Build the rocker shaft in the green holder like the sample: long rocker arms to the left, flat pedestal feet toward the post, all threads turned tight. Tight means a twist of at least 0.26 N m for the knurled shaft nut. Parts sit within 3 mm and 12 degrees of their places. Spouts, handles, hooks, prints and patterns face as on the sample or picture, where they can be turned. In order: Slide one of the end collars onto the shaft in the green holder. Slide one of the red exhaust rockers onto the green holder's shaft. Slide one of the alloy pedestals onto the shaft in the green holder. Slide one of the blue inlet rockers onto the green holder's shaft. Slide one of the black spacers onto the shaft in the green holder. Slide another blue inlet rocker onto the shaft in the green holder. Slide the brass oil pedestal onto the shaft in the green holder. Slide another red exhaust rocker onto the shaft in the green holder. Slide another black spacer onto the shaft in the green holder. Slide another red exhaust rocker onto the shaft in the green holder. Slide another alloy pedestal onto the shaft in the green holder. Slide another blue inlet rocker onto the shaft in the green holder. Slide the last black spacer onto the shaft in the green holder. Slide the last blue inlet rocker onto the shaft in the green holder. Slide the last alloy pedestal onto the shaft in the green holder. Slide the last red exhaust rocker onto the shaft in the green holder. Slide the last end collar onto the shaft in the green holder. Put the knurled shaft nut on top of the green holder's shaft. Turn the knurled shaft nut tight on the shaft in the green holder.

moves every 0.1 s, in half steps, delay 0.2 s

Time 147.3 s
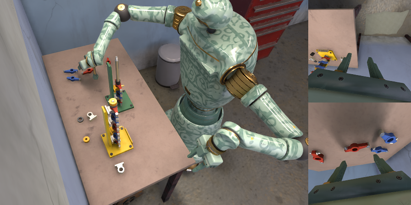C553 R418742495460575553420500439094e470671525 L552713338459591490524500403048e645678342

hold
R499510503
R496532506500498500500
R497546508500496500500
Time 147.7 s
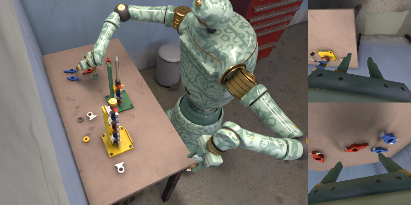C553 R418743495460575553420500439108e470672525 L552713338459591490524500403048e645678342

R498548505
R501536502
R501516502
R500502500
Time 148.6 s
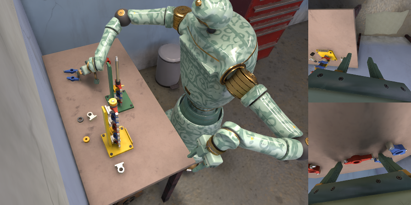C553 R417753496459575552422500438108e470677524 L552713338459591490524500403048e645678342

R500498500500500500460
R500500500500500500460
R502500499500500500490
R503500501500500500490
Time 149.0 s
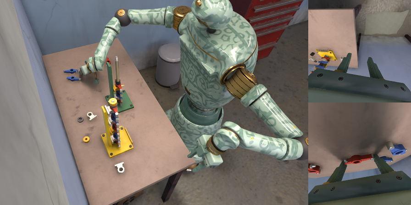C553 R417753496459575552422500438081e470677523 L552713338459591490524500403048e645678342

R501484502500500500490
R501458502
R506430495500494500500
R513410485500486500500
R521404475501478502500e502444523
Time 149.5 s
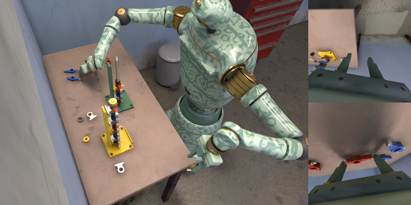C553 R418747496458575552422500437081e470673526 L552713338459591490524500403048e645678342

R531412466501470502500 Le500506500
R537422461502464499500
R538426458502464499500
R536426457500464500500
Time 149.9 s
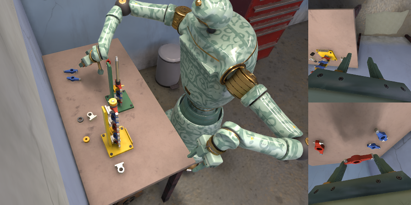C553 R423728490449574543435499424081e471663532 L552713338459591490524500403048e645679342

R536426457500462500500
R536426459500462500500
R536428459501462502500
R536428459501464502500
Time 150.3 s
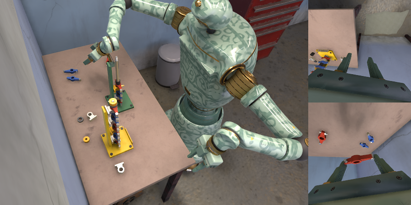C553 R431711479438575525462500408081e472656536 L552713338459591490524500403048e645679342

R538428458502464499500
R538426458502462499500
R536426457500462500500
R536428459500464500500
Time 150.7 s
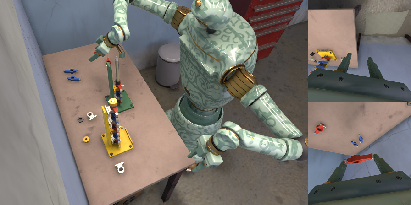C553 R439695470434575508489501401081e474650538 L552713338459591490524500403048e645679342

R536428459500464500500
R538428458500462500500
R536428459498462501500
R540432453498464501500
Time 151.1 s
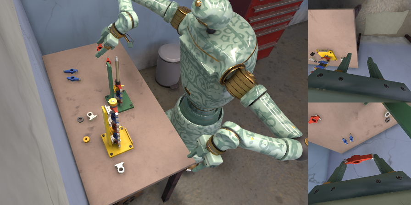C553 R446682462434575492513501401081e476645538 L552713338459591490524500403048e645679342

R548436445500466500500
R556452435500472500500
R563474427500480500500
R561492431500488500500
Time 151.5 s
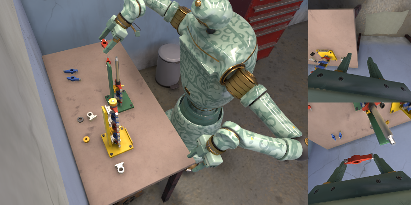C553 R457667449439575473540500409081e476639533 L552713338459591490524500403048e645679342

R548502445
R531506466
R513504485
hold
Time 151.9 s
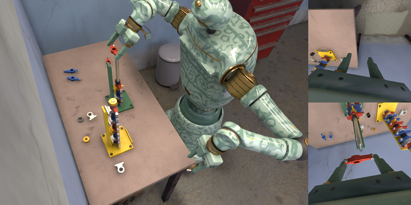C553 R467667437441575470545500411081e476633521 L552713338459591490524500403048e645679342

hold
hold
hold
R502506499
R504514498
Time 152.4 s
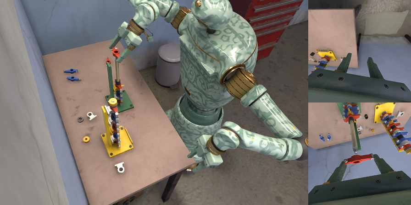C553 R467667436441575470545500411081e476633521 L552713338459591490524500403048e645679342

R504528498
R503540501
R501552502
R501562502
